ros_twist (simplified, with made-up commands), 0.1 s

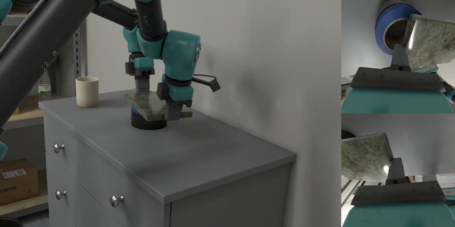R 651 -115 950, 11 21 -97, -46 -86 -24, 0. L 751 91 956, -10 -21 -97, -45 -86 23, 0. Camera -162 -776 1299, 73 60 -31, 64 -76 4

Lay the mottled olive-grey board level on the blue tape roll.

right_twist: {linear: {x: 0.117, y: 0.158, z: -0.003}, angular: {x: 0.00, y: 0.00, z: 0.00}}
right_gripper: {position: 0.000}
left_twist: {linear: {x: 0.111, y: 0.161, z: -0.001}, angular: {x: 0.00, y: 0.00, z: 0.00}}
left_gripper: {position: 0.000}
